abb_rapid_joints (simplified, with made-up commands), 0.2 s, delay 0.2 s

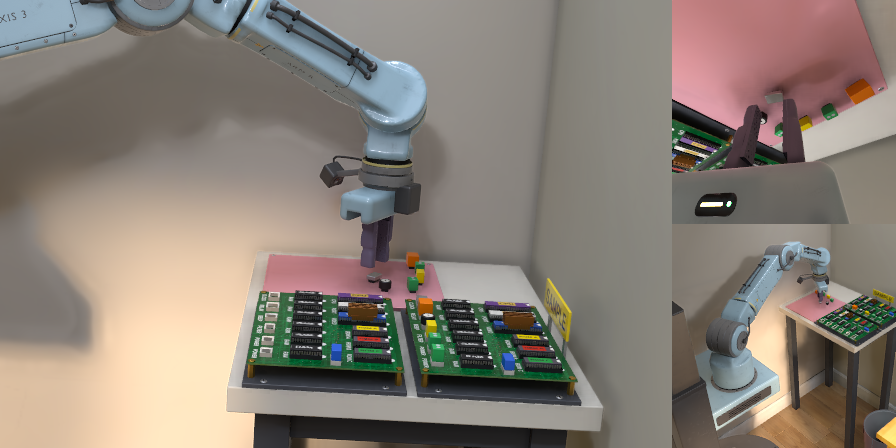R joints -24 68 -11 51 -9 73 24, 712 228 36, -1 0 -100, 51 86 0, 26. Torso joints 420. Camera 630 -1143 416, 2 97 -24, 100 0 6
MoveAbsJ [-23.5,67.8,-11.0,51.5,-8.7,73.0,23.9], v10, fine, tool0;
g_MoveTo 25.6;
Set_torso [420.4];

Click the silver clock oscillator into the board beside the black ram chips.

MoveAbsJ [-23.4,68.7,-10.8,51.6,-8.2,71.6,24.2], v80, fine, tool0;
